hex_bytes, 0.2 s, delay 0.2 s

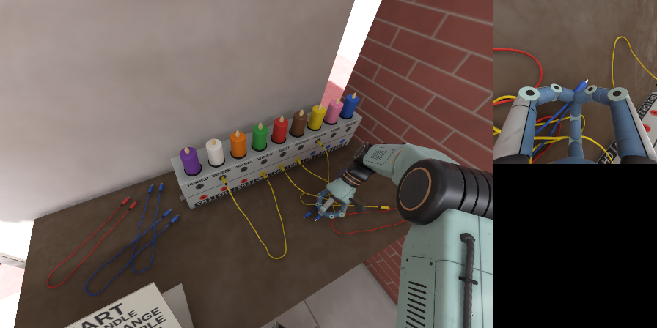R 271 676 316, -46 80 -37, -86 -30 41, 2, tips 0 -10 132, 5 3 130, -8 6 132. Base. Head 30 51. Camera 714, 0 78 63, 100 0 0

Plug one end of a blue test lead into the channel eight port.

800800800800800800FFF8008007F47F07FF7F480D7F27F4800800800800800
